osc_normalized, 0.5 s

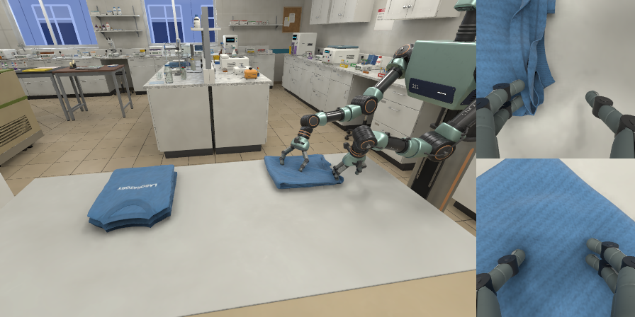R 710 -27 825, 44 38 -82, 72 -69 7, 80, tips 0 -49 146, 12 48 147, -12 48 147. L 501 110 841, -13 -36 -92, -99 3 13, 80, tips 0 49 145, 12 -48 147, -12 -49 146. Base. Camera 1102 918 1412, -12 -87 -48, -99 14 -1

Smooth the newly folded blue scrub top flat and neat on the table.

[0.000, 0.000, 0.000, 0.000, 0.000, 0.000, -0.25, 0.000, 0.000, 0.000, 0.000, 0.000, 0.000, 0.000, 0.000, 0.000, -0.061, -0.001, -0.003, -0.015, 0.008, 0.001, -0.25, 0.000, 0.000, 0.000, 0.000, 0.000, 0.000, 0.000, 0.007, 0.006, 0.000, 0.000, 0.000]
